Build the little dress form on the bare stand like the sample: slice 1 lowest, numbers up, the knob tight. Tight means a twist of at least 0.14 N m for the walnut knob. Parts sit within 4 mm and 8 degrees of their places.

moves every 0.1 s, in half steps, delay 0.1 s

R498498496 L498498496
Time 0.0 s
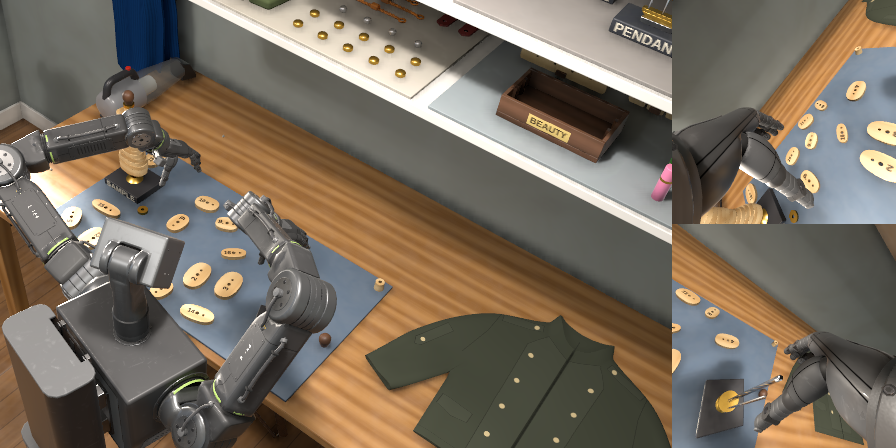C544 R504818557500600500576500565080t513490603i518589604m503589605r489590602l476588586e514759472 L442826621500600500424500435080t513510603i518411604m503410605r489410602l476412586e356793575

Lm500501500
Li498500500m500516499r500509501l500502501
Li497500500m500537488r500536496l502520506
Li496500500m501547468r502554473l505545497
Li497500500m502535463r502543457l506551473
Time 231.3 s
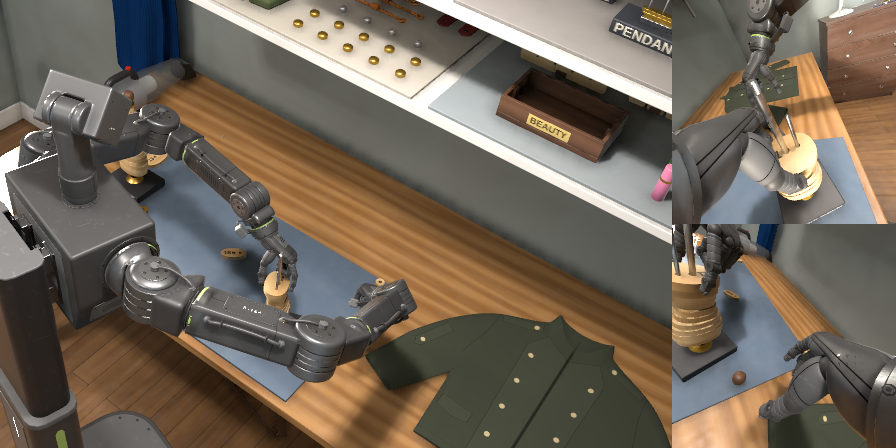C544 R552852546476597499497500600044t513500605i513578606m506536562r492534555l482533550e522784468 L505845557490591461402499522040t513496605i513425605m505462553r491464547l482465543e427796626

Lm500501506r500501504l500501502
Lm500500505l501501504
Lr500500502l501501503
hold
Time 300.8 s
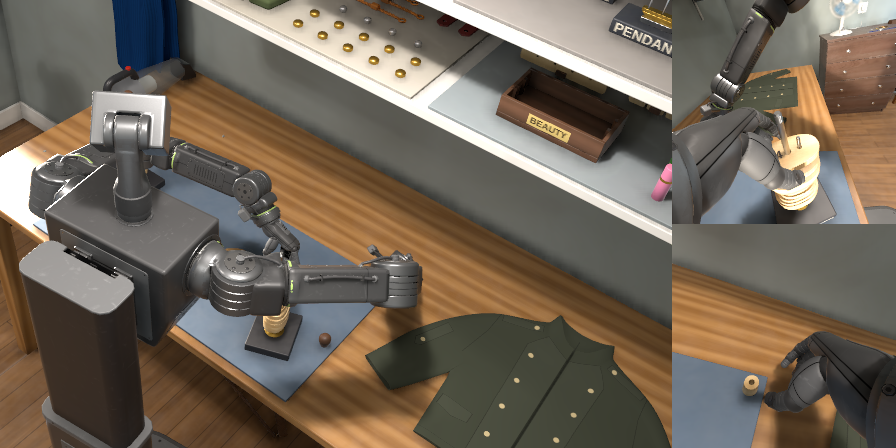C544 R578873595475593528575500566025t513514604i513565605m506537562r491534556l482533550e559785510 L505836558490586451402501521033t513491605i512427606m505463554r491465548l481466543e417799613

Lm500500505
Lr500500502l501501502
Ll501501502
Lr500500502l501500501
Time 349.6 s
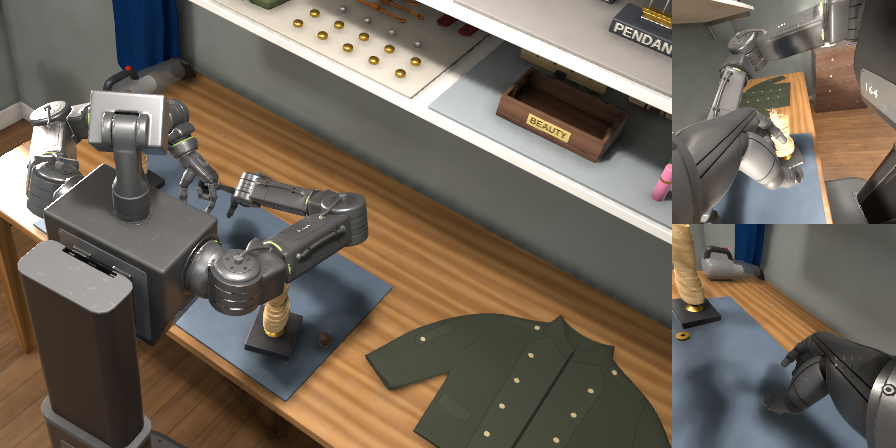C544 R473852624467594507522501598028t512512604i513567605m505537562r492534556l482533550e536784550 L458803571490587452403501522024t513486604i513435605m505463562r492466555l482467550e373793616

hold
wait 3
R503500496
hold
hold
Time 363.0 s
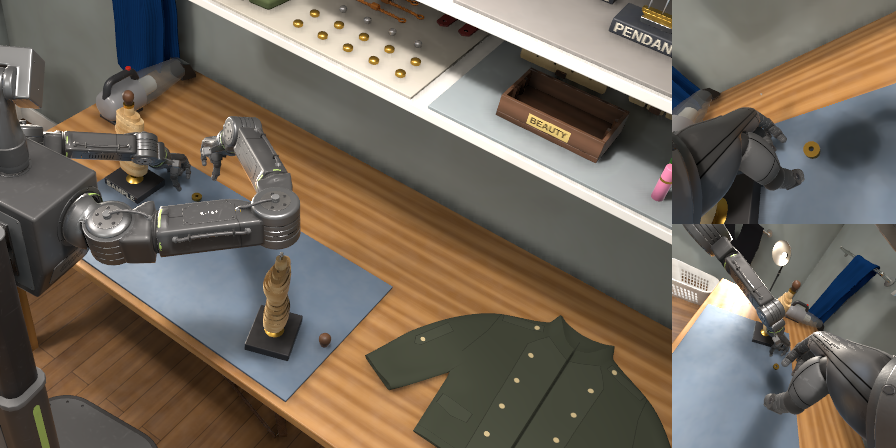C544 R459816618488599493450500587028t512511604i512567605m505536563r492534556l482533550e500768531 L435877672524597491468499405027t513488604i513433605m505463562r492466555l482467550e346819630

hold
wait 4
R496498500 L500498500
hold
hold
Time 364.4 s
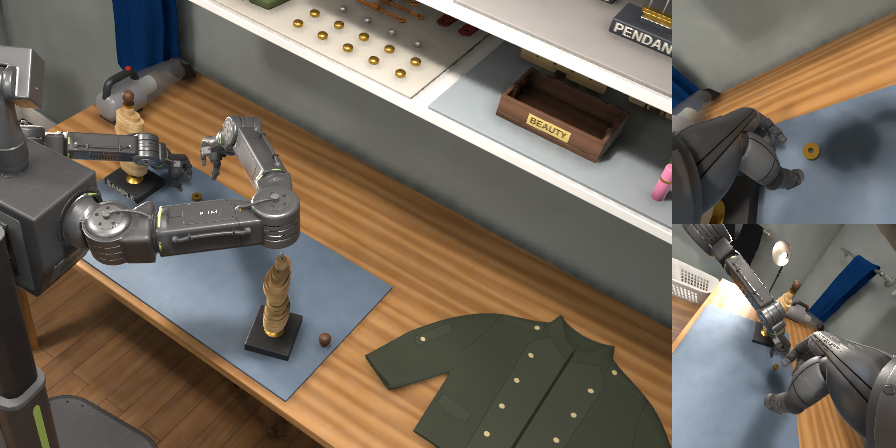C544 R459816618488599493450500587028t512511604i512567605m505536563r492534556l482533550e500768531 L436878672524597492469500405027t513488604i513433605m505463562r492466555l482467550e348820629

L538544507
L535548506
L523546504
R496498497 L512540500
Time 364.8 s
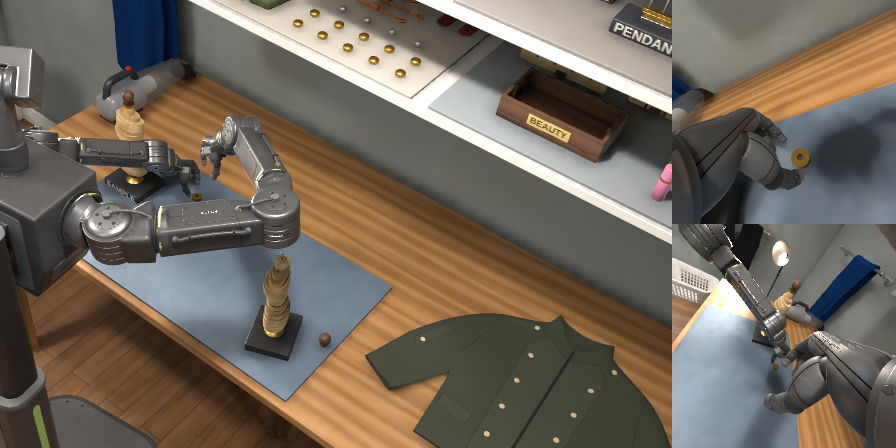C544 R459816618488599493450500587028t512511604i512567605m505536563r492534556l482533550e500768531 L442884674525597492469500405027t513488604i513433605m505463562r492466555l482467550e357820626

L504532498
L499522498
L497514499
hold
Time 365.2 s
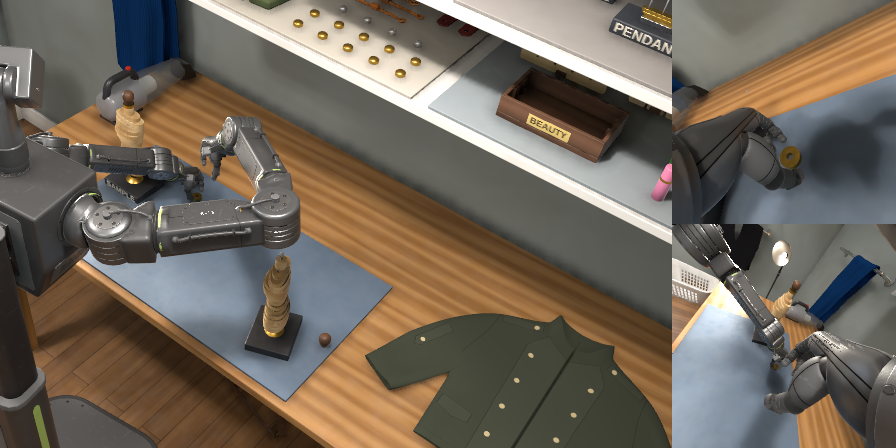C544 R459816618488599493450500587028t512511604i512567605m505536563r492534556l482533550e500768531 L444890674525597492469500405027t513488604i513433605m505463562r492466555l482467550e363820622

hold
Lt500497500i500502500
Lt500491500i500508500
Lt500488500i500512500
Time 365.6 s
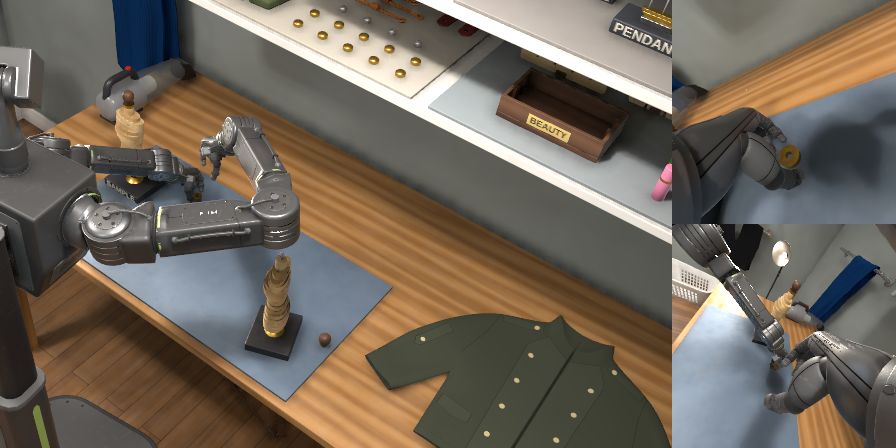C544 R459816618488599493450500587028t512511604i512567605m505536563r492534556l482533550e500768531 L444891674525597492469500405027t513488604i513433605m505463562r492466555l482467550e364820622

Lt500494500i500504500
Lt501486498i501507498m500500498r500500498l500500498
Lt501481497i502511497m500500497
Lt501482497r500500498
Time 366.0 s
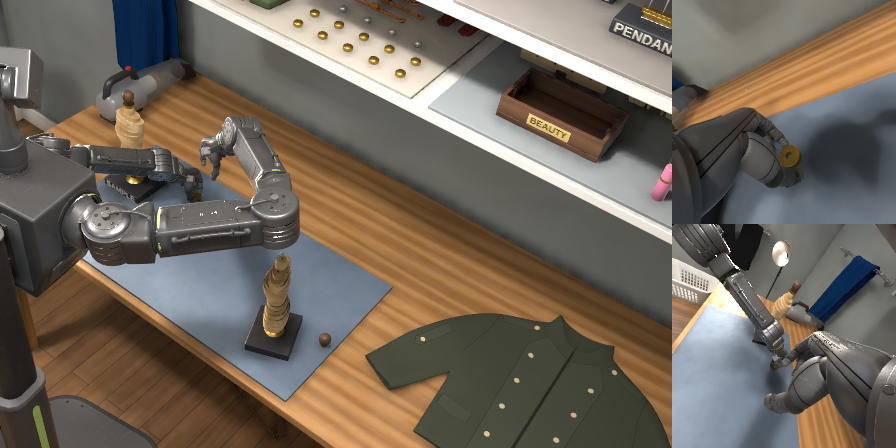C544 R459816617488599493450500587028t512511604i512567605m505536563r492534556l482533550e500768531 L444890674525597492468500405021t513486605i513442605m505463562r492466555l482467549e364820622

Lt500485497m500500497r500500498l501500498
Lt500484497i500508498r500500498
Lm500500497r500500498l501500498
Lr500500498l500500498
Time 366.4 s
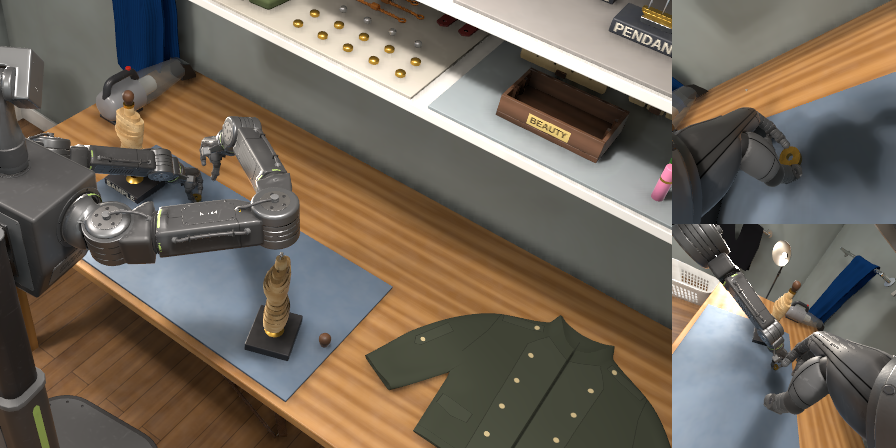C544 R459816618488599493450500587028t512511604i512567605m505536563r492534556l482533550e500768531 L444890674525597492469500405015t513482604i514446604m505463558r492466552l483467547e364820622

Lt501483496i501509497m500500497r500500498
hold
Li501509498m500500498r499500498l500499499
hold
L496500500
L496488500m500499499r500499499l500499499
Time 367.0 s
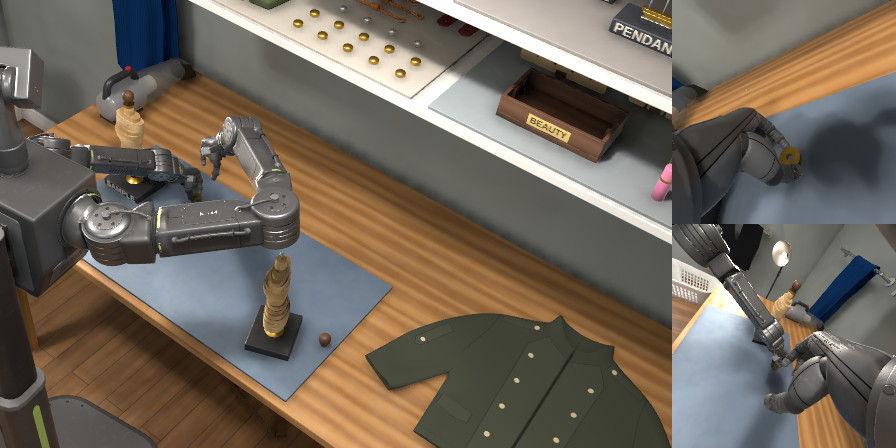C544 R459816618488599493450500587028t512511604i512567605m505536563r492534556l482533550e500768531 L444890674525597492469500405015t513482605i513446604m505463554r492466549l482467544e364820622

L495470498
L488444486500506500500i502511497m500499499r500499499e449492532
L476420470500514500500t500488497i501509497r500499499l500499499e419488544
L459406445500526500500t500490498i502511497e391486551
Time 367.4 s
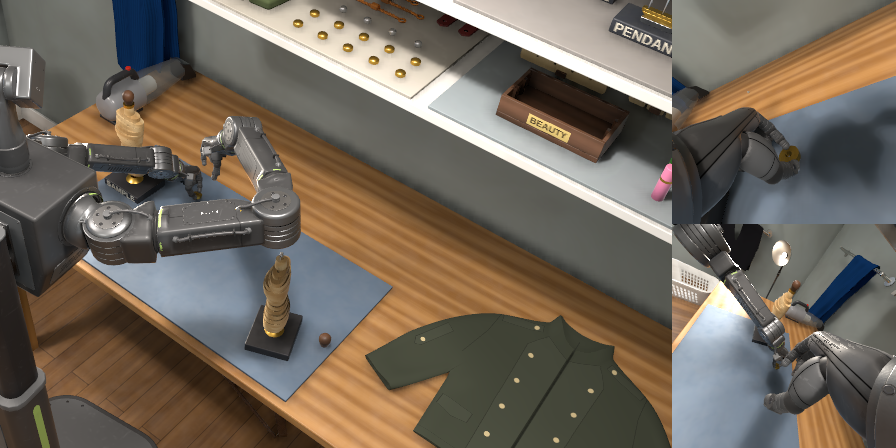C544 R459816618488599493450500587028t512511604i512567605m505536563r492534556l482533550e500768531 L444887674524597492468500405009t514476604i513445605m505462553r492465548l482466543e360820624

L442400427500538500500r500499499e376482548
L432402414498546501500t500489497i502512496e373474542
L430406410498550501500i501513496e380466536
L432412409498554501500
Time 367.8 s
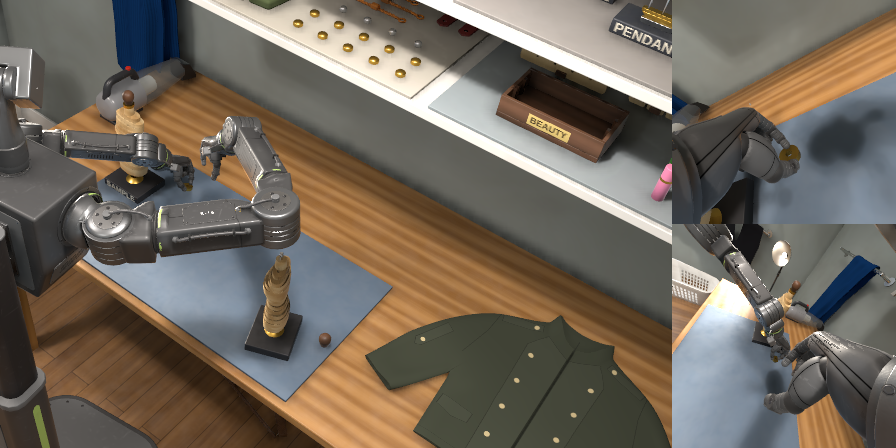C544 R459816618488599493450500587028t512511604i512567605m505536563r492534556l482533550e500768531 L437873665523597489454501411009t514475604i514445605m505462553r492464547l482465542e343818631

L433416411497554499500t500490498i501512497
L434418413496554500500
L438418415496554502500t500492498i502510497
L440416419496554502500t500494499i502508498
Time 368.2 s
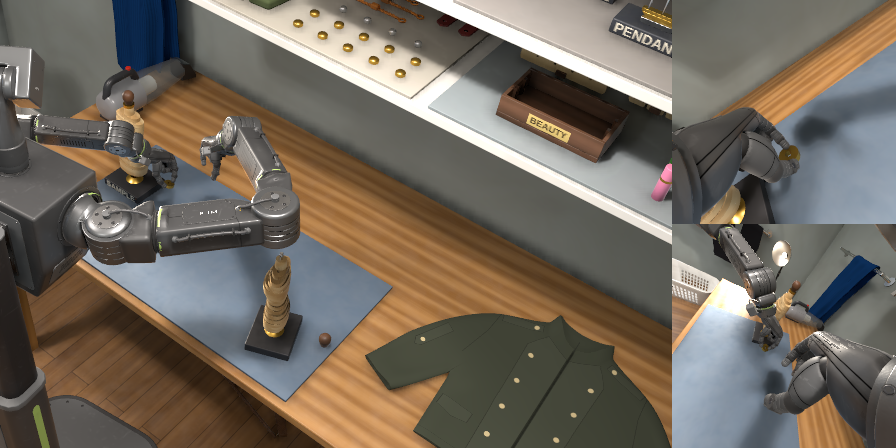C544 R459816618488599493450500587028t512511604i512567605m505536563r492534556l482533550e500768531 L427860651519597484431501427009t514475604i512445605m505462553r492464547l482465542e327812635

L443414422498554501500t499496499i501506498m500500501r500500501l500500501
L444410423498554501500t499498500i500504499m500501502r500500502l501501502
L448404426498554501500t499498499i500503499m500501503r500501503l501501503
L454392432498554501500t500499499i500502499m500501503r500501503e460434515
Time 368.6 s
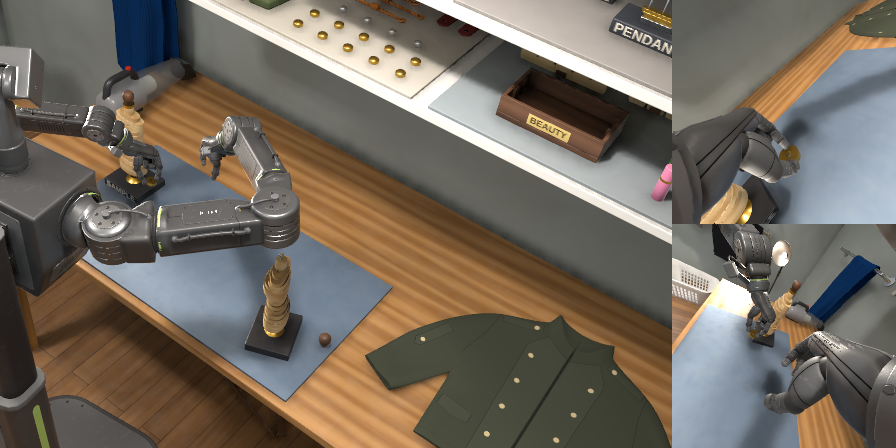C544 R459816618488599493450500587028t512511604i512567605m505536563r492534556l482533550e500768531 L418847639513597479414501449010t513476605i513445605m505462554r492464548l482465543e316805638

L460382440498554501500m500500504r500501503l500501502
L473372455498552501500t501497499i501504499l500501502
L485366469498550501500t501492499i501508498
L494374485498544501500t501488497i502513496m500500498r500500499l500499499
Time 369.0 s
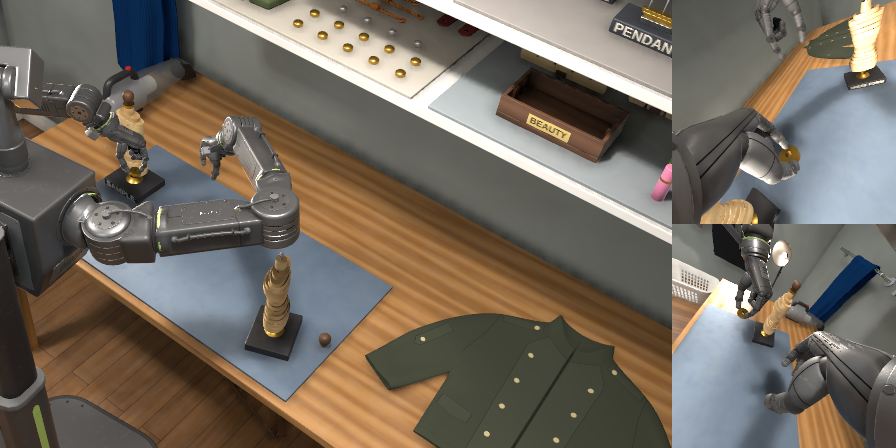C544 R459816618488599493450500587028t512511604i512567605m505536563r492534556l482533550e500768531 L411830630507597476403500474010t513477604i513445605m506463558r492465551l482467546e311795640

L500390491498536501500t501487497r500500498l500499498
L503424496497524499500i502513496
L503460496497514499500m500500498r500500498l500499498
Lt500493498i501510497m500500498r500500498
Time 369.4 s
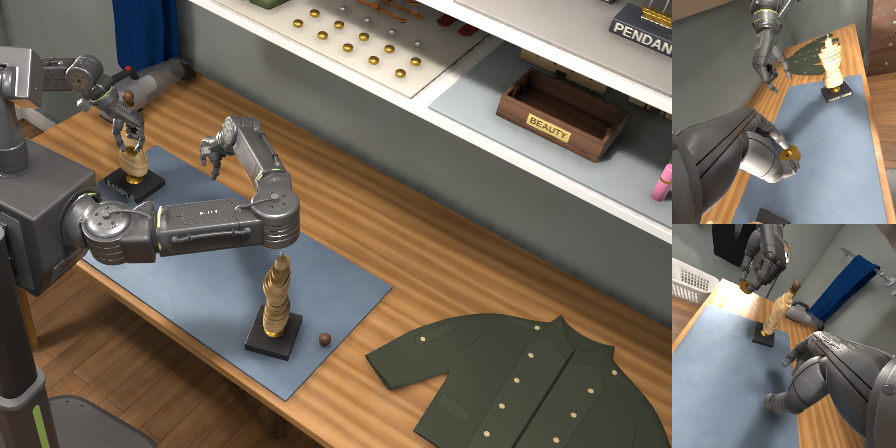C544 R459816618488599493450500587028t512511604i512567605m505536563r492534556l482533550e500768531 L411813629501597475400500494008t514475604i513445605m506463556r492465550l482466545e314788642

Lt499497499i500505499m500499498r500499498
L499498498500502500500m500499500r500499500
Lm500500501l501501501
Lm500500502r500500502
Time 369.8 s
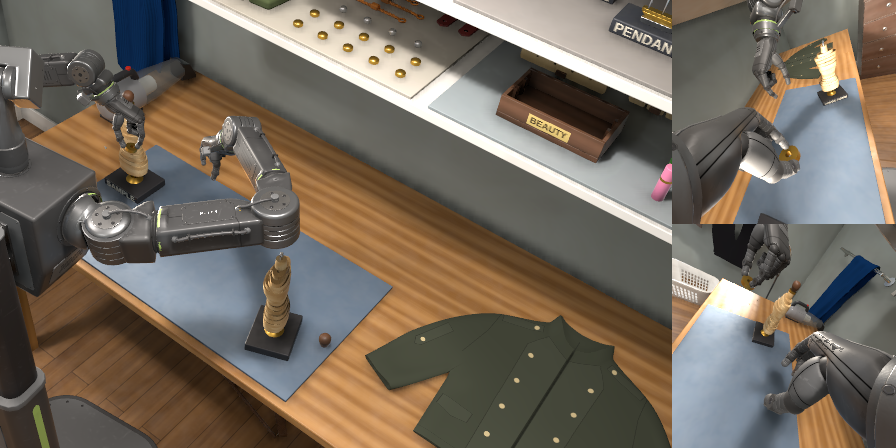C544 R459816618488599493450500587028t512511604i512567605m505536563r492534556l482533550e500768531 L411811628501597474400500497010t513476604i512444605m506463554r492465548l482465544e315787643

Lt500497500
L497498499m500500502l500500501
B500495496
B501485490
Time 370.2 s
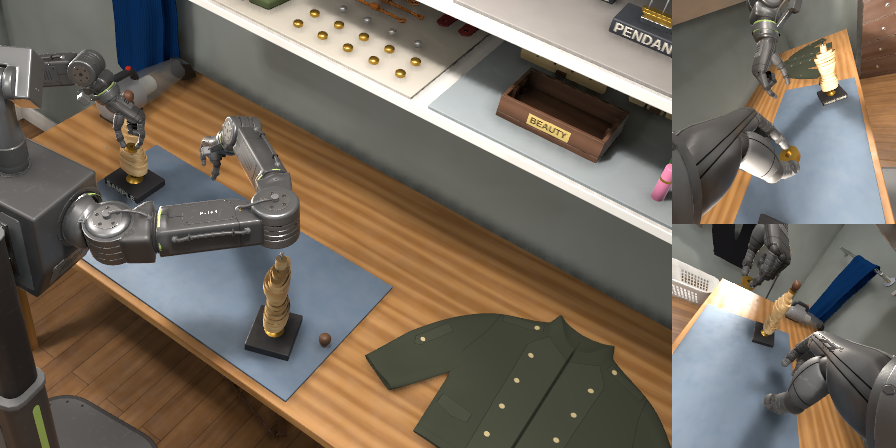C544 R459816618488599493450500587028t512511604i512567605m505536563r492534556l482533550e500768531 L411811629500597474400500498010t513477605i512445605m506463556r492465550l482466545e315787643

R503500496502500499500 B502473483
B502463476
Li501503499r500501501l500500501 B502454470
Lt500498499m500500501l500501501 B502447465
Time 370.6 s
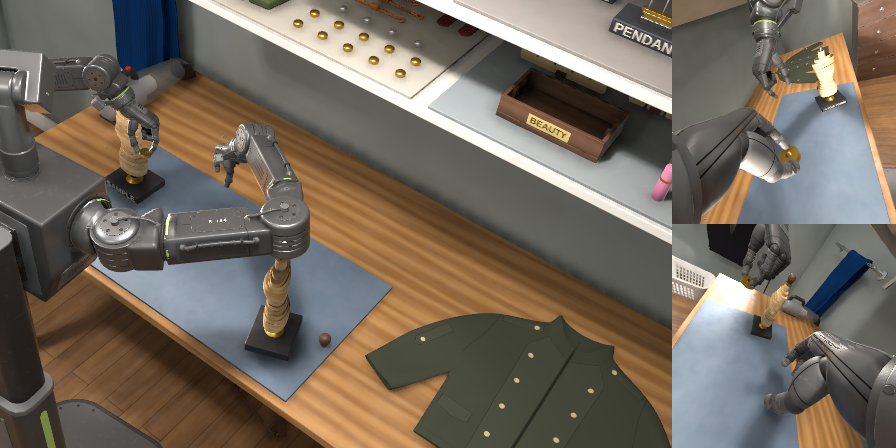C544 R471816610489599494454500589028t512511604i512567605m505536563r492534556l482533550e509768521 L424811623500596474400500502010t513477605i512445605m506463557r492465550l482466545e330787641

Li500502499m500500502r500501502l500501501 B503441461
Lt500497499i500504499l500501501 B503438458
Lt500496499i500505499 B502436457
Lt501495499i501506499m500500499r500499499l501499500 B502436457
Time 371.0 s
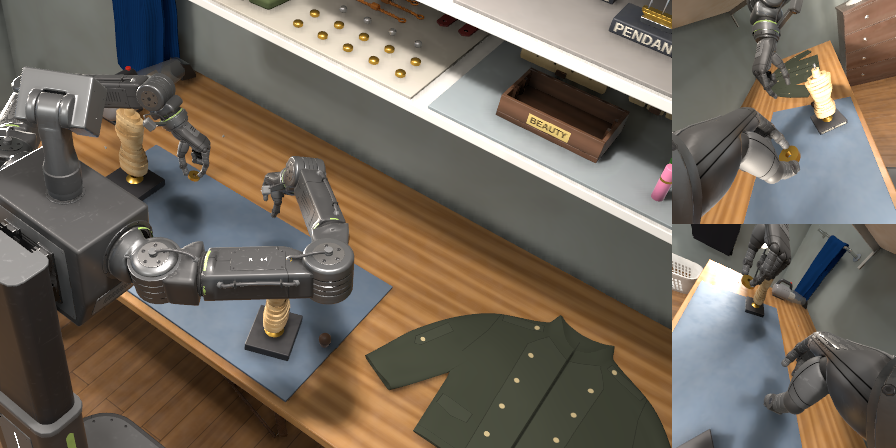C544 R501816588488599496464500593028t512511604i512567605m505536563r492534556l482533550e529768495 L455811606497597474401500513010t513477604i513444605m506463558r492466552l482467547e363787634

Ll501499499 B502437459
Lm500500498r500499498 B502442462
Lt500495499l500500499 B502448466
B502456470
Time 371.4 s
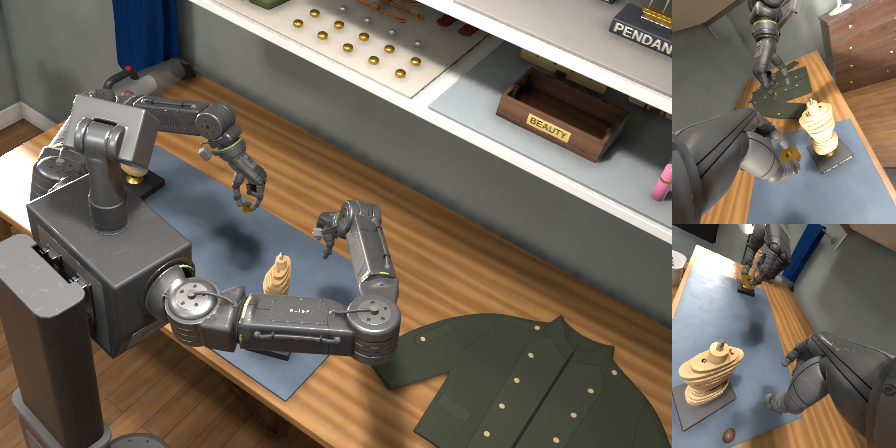C544 R531816559487599497475499597028t512511604i512567605m505536563r492534556l482533550e546768464 L488811582493597475403500525010t513477604i513445605m506463557r492465551l482466546e398787622

B502465476
Lt500496499i501505499 B502476484
B501487491
hold
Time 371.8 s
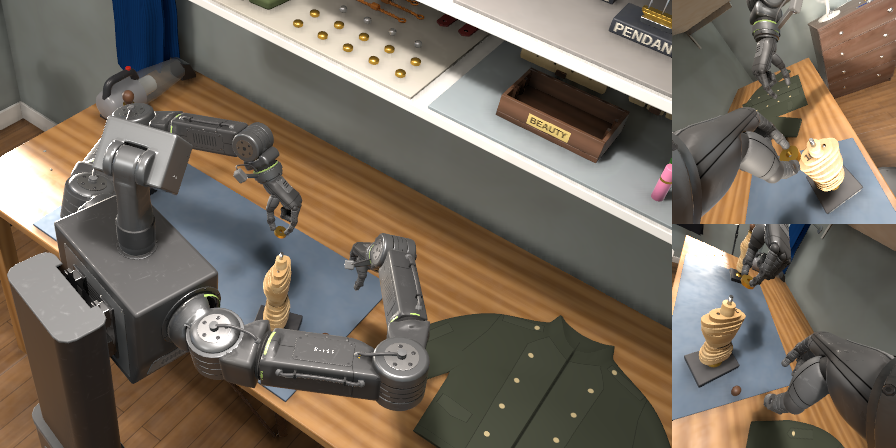C544 R546816541487599498482499598028t512511604i512567605m505536563r492534556l482533550e555768446 L505811567491597476405499532010t513477604i513445605m506463556r492465550l482466545e418787613

Lm500500501
Li500504499r500500501
hold
hold
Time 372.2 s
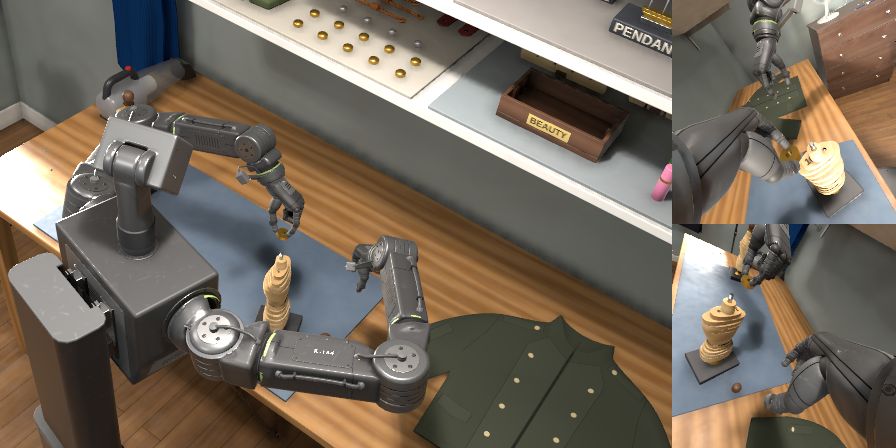C544 R546816540487599498483500598028t512511604i512567605m505536563r492534556l482533550e556768444 L505811567492597475405500532010t513477604i513445605m506463557r492465550l482466545e420787612

hold
hold
hold
hold
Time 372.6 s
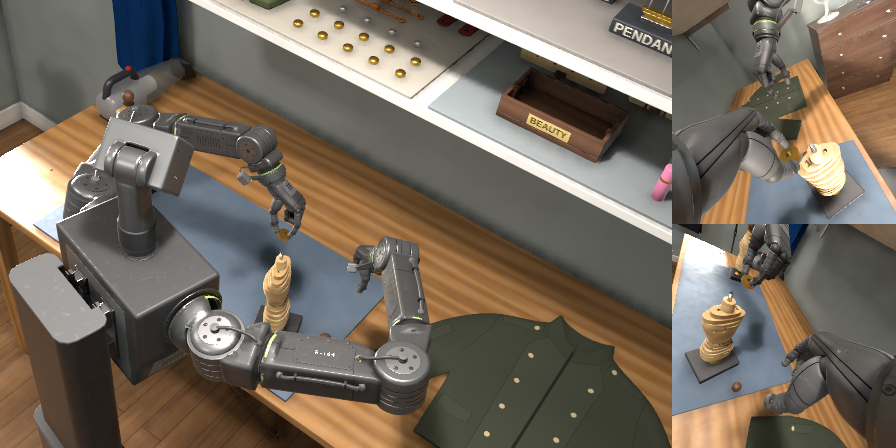C544 R547816540487599498483500599028t512511604i512567605m505536563r492534556l482533550e556768444 L506811566491597475405500532010t513477604i513445605m506463557r492465551l482466546e420787612

hold
hold
hold
hold
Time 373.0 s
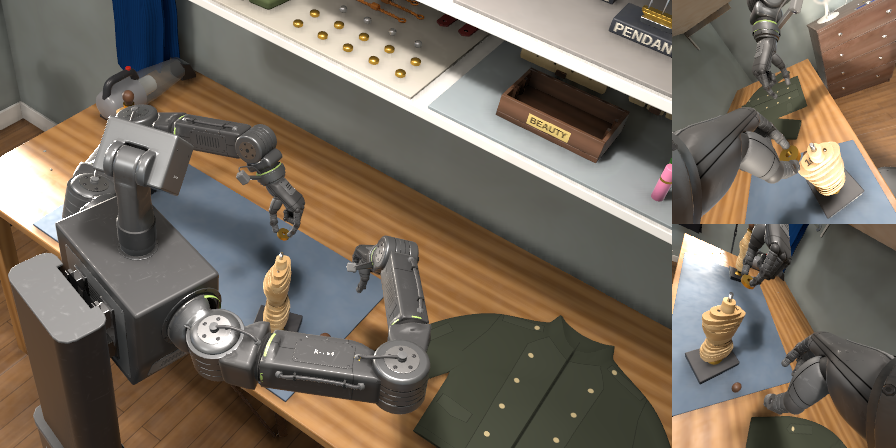C544 R547816540487599498483500598028t512511604i512567605m505536563r492534556l482533550e556768444 L506811566492597475405500532010t513477604i513445605m506463557r492465551l482466546e420787612

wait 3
R496512502500496500500 L496496493498500496500
R496528505501492497500 L495492487498500492500
R492558511501484497500 L494488476496500484500
R491582516502476495500 L493486470495498478500
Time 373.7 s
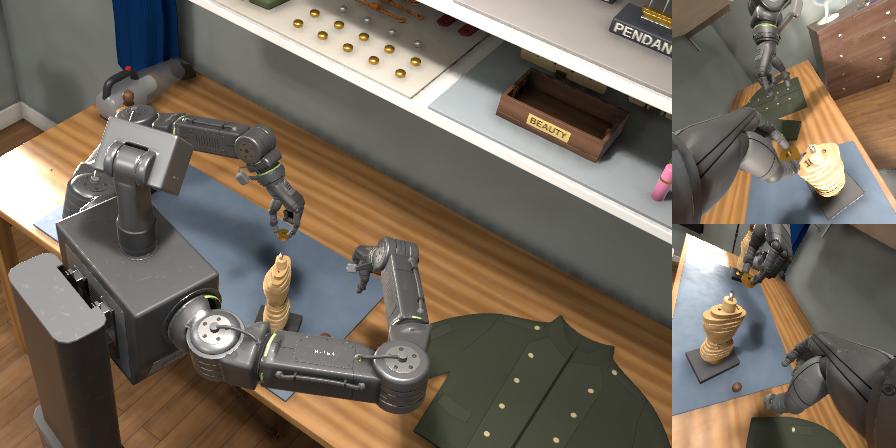C544 R547817540487599498481500598028t512511604i512567605m505536563r492534556l482533550e556769444 L505811566493597475405501532010t513477604i513445605m506463557r492465551l482466546e420787612

R489608522502468492500 L491490464491498471500
R488624527503460489500e506558556 L490496460489498467500
R486634528505454488500e502566563 L491510466491500471500
R486638528506450490500e498572567 L491524475492500477500
